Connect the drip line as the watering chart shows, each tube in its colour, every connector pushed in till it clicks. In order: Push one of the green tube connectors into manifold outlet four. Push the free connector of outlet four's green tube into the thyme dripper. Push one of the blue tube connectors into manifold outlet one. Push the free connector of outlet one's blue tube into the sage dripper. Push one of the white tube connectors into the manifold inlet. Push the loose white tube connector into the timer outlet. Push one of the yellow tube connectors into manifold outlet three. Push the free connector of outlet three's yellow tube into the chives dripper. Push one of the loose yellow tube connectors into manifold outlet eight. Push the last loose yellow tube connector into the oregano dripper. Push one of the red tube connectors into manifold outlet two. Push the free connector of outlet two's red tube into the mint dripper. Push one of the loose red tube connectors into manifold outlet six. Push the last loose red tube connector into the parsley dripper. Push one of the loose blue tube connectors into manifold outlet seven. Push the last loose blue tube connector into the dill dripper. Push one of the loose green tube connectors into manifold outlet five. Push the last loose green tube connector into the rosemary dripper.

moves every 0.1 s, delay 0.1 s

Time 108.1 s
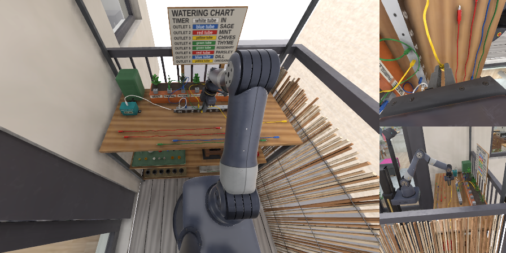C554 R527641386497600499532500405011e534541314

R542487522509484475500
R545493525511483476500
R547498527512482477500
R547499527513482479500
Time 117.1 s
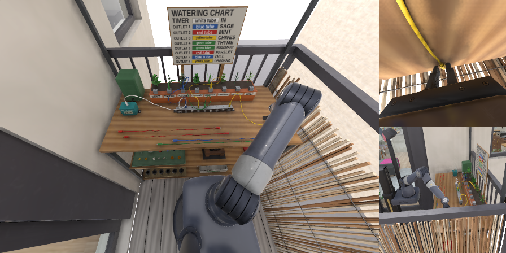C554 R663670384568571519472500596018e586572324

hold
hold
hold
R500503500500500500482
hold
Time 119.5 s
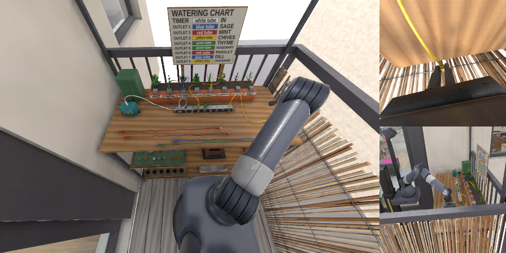C554 R653648386545589507486499599012e580561320

R453454506499524518500
R452454506501524519500
R451454506503524518500
R452455507504524517500
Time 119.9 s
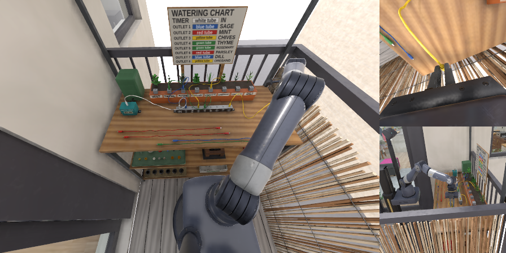C554 R630626389519598496525499597012e575558321

R452457509506523518500
R451462517508520518500
R451470526509516518500
R451479537510512518500
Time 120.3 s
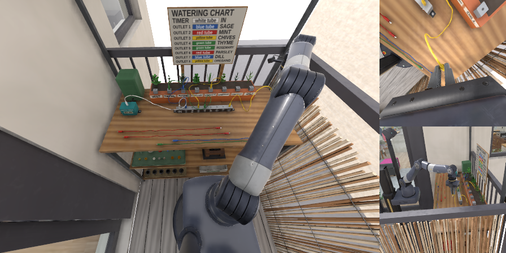C554 R609609396493600505553499585012e572556321

R451485545511509518500
R450488550512508518500
R451490550513508517500
R452492549514508517500
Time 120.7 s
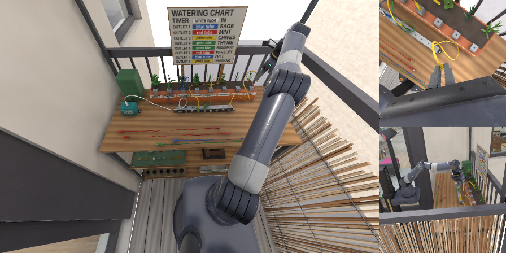C554 R588603416470593523563500578012e569563328

R453496547514508516500
R460510539512507513500
R468527529511506511500
R476544520509505509500
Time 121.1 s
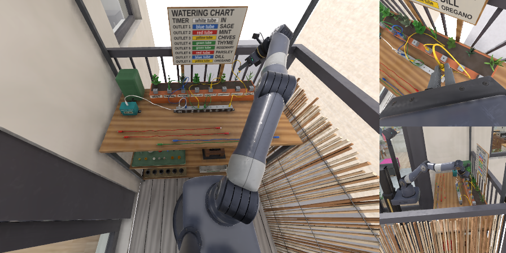C554 R570607433456579542570500572012e565564330

R482553513507505507500
R486554509506504505500
R490546505504503503500
R494533503502502502500
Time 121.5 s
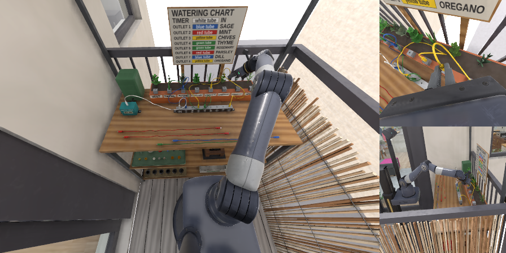C554 R564626438452572550573500569012e564565332

R497518501
R499508499
R500503499
hold
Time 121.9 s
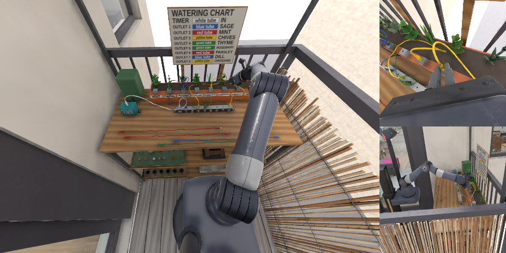C554 R563633438452571552574500568012e564566333

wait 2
R501506499
R501511499
R501511499
R500507499
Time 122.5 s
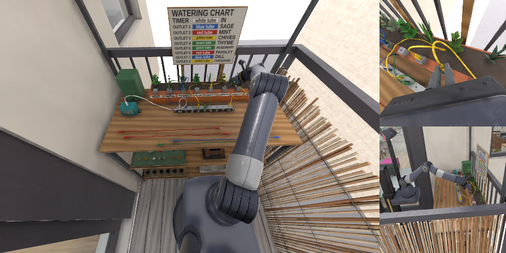C554 R563636438452571552574500568012e564567334

R500506499
R500507499
R500509499
R500511499500501499500
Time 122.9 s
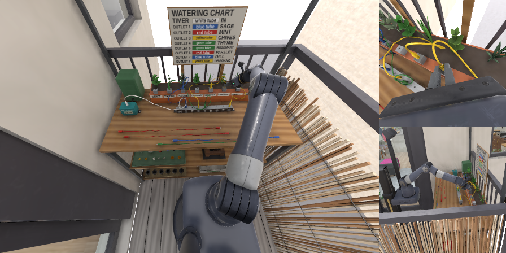C554 R563638438452570552573500568012e564568334

R500512499
R500513500
hold
hold
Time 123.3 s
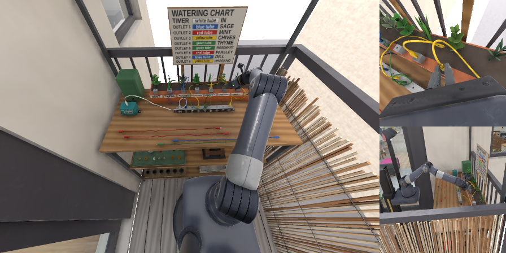C554 R563639439452570553574500567012e564568334

R501504499
R501500499
R501499499
hold
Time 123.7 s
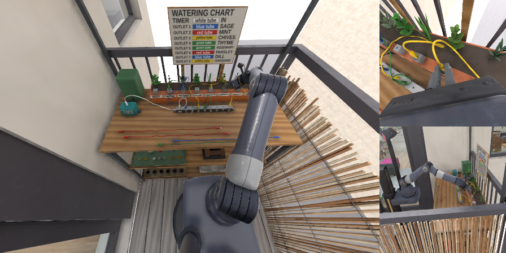C554 R563639438453571552574500567012e564568334

R501499499500500500500
hold
R501499499500500500514
R501499499500500500508
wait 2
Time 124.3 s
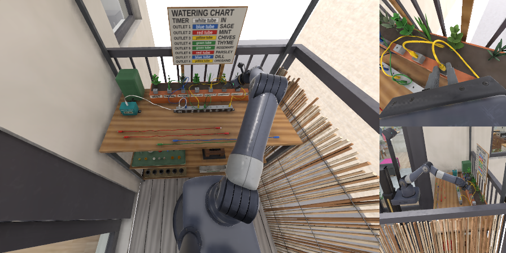C554 R563639438452571552574500567020e564568334

R500500499500500500506
R503496496
R506492492499499499500
R509486483496498498500
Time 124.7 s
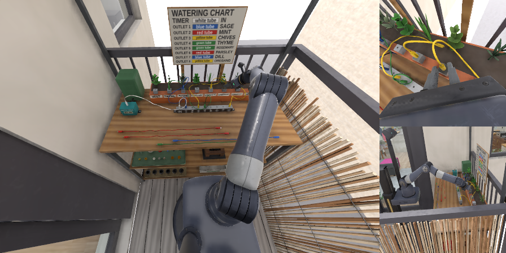C554 R564637437452571552574500567026e565566333

R508484474493496496500
R501491461487493491500
R492502450481490485500
R484511443477487481500
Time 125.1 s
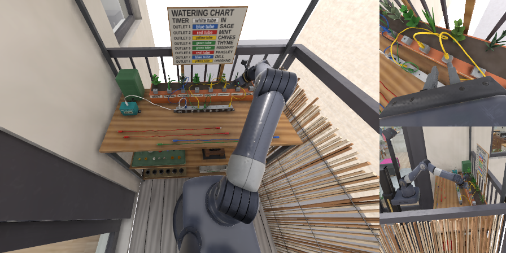C554 R566633424457582537569503573026e562557327

R479515439476485477500
R478517438478484475500
R478517439480483473500
R479518448483482472500
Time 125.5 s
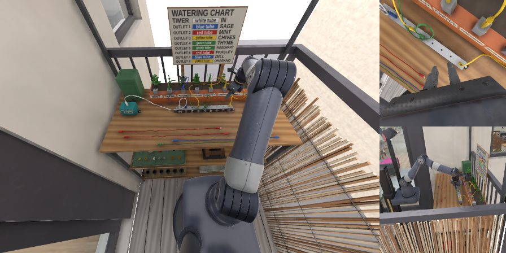C554 R558639398485599501554508584026e549548321

R478519458486481471500
R479520467489480470500
R479521473492479470500
R479522476496477471500
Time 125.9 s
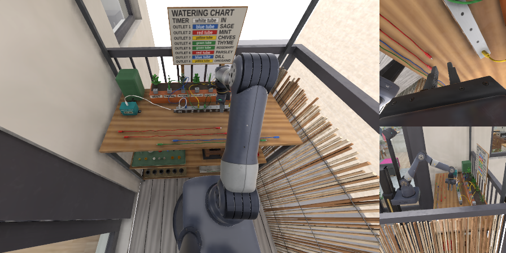C554 R549647381530594485531505595026e532546321

R480523476498477473500
R482525477500479477500
R486526480501483483500
R491523485501489490500
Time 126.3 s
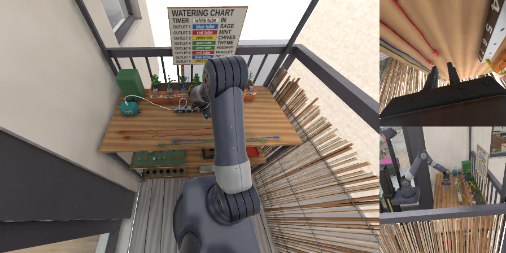C554 R541657372565576499501501600026e517549321

R495517490501494495500
R498509495
hold
hold
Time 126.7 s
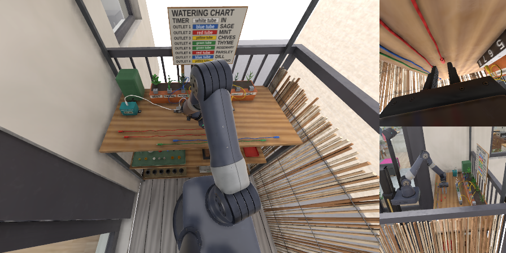C554 R539662369571571505493500600026e514552322

hold
hold
R507506500500500500492
R514511500500501500500
R519516500500502500500
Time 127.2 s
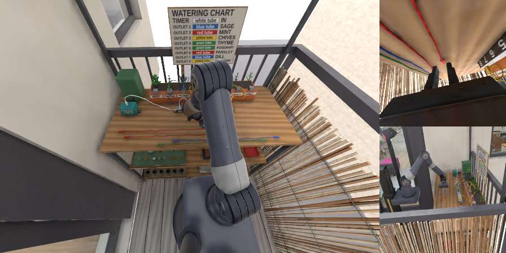C554 R542665369571571505494500600018e515553324

R519517501500502500500
R512515501
R504511500500501500500
hold
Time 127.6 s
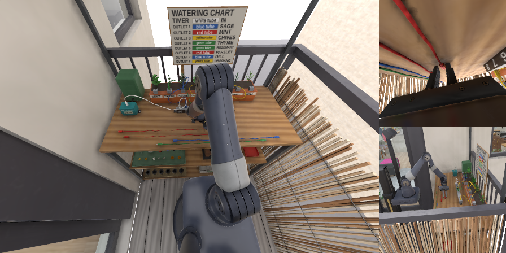C554 R547670369571571503496500600018e517556328

hold
R501502499500500500482
hold
hold
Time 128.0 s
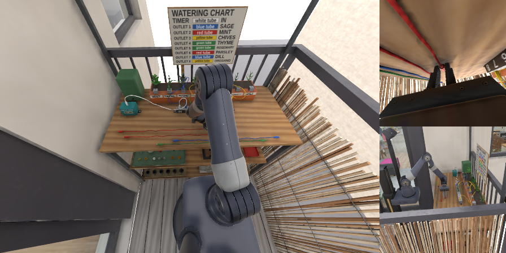C554 R547671369571570503496500600012e517557328

hold
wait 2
R500490499499500504500
R500477500499500508500
R497467504500500513500
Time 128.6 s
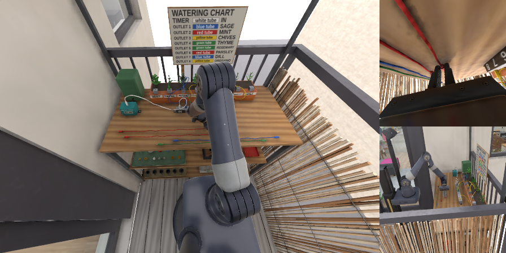C554 R547666369567574503496500600011e520552324

R494468506500500515500
R496478504500500511500
hold
hold
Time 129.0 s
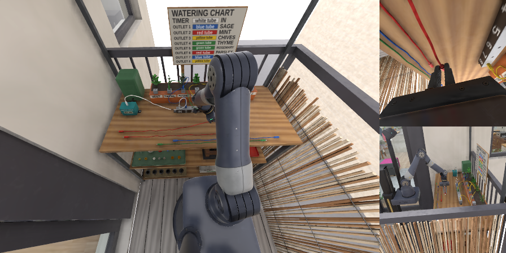C554 R545656371555584502496500600011e525544316

R500501500
R500500500500500501500
R498498502500502504500
R495494504500504509500
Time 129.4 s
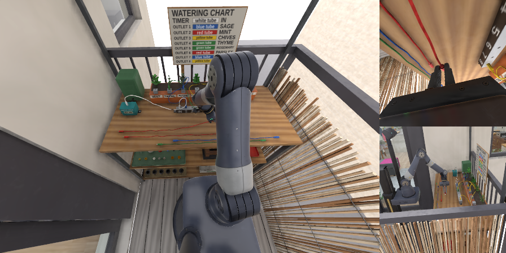C554 R545656371553585502497500600011e525543316

R491489507500506517500
R487484510501509524500
R485481513502511528500
R484480513503511529500
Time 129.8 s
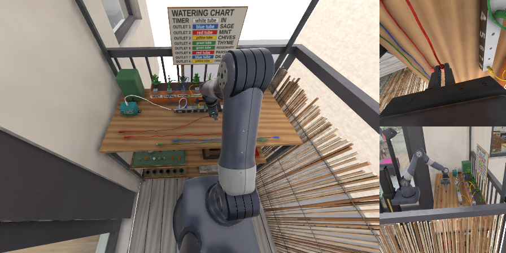C554 R539648376518598498511500599011e532539312

R484479513504511529500
R483479514505512529500
R481482517507513528500
R478486521508515526500
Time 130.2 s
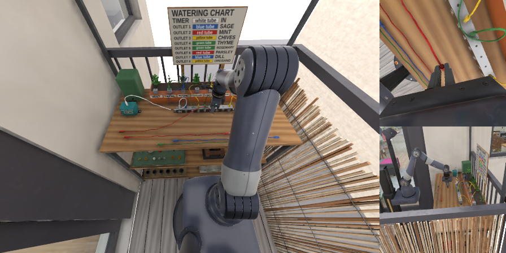C554 R530640383477597508530499596011e539537308

R473491527508519523500
R468496532509522520500
R465499535510524518500
R465502535511524516500
